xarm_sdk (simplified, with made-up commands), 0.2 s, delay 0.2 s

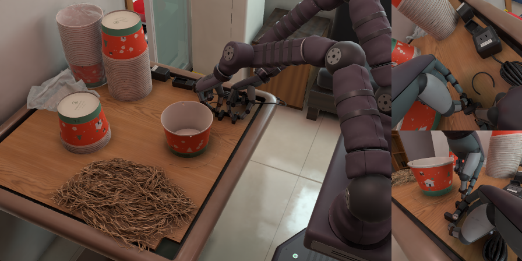R 524 -182 16, -11 65 -75, 93 33 15, 3, tips 16 33 138, 15 65 141, 7 38 65, -9 37 57, -23 36 52. L 621 -158 39, -12 8 -99, -99 -9 11, 6, tips 14 -21 140, 16 -47 137, 7 -37 66, -10 -36 58, -23 -35 52. Camera 131 959 1070, 32 -65 -68, -90 -43 -2
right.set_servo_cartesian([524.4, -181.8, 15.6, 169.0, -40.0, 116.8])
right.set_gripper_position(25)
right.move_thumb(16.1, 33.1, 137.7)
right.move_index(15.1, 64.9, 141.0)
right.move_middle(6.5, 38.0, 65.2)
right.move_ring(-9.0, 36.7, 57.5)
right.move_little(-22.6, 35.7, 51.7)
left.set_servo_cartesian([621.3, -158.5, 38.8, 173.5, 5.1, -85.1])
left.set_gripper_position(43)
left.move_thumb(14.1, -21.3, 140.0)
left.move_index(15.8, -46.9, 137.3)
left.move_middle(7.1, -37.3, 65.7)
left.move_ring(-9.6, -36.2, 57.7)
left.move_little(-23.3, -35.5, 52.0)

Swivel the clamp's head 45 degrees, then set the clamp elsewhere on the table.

right.set_servo_cartesian([518.1, -182.3, 9.6, 169.8, -40.1, 116.8])
right.set_gripper_position(0)
right.move_thumb(16.4, 40.0, 135.6)
right.move_index(17.3, 43.2, 134.1)
right.move_middle(6.6, 38.0, 65.1)
right.move_ring(-8.9, 36.8, 57.5)
right.move_little(-22.6, 34.8, 52.2)
left.set_servo_cartesian([628.2, -155.7, 34.3, 174.0, 5.1, -84.9])
left.set_gripper_position(0)
left.move_thumb(16.0, -40.0, 135.9)
left.move_index(16.2, -44.0, 135.8)
left.move_middle(7.1, -37.1, 67.1)
left.move_ring(-9.6, -36.2, 58.7)
left.move_little(-23.3, -34.5, 53.4)
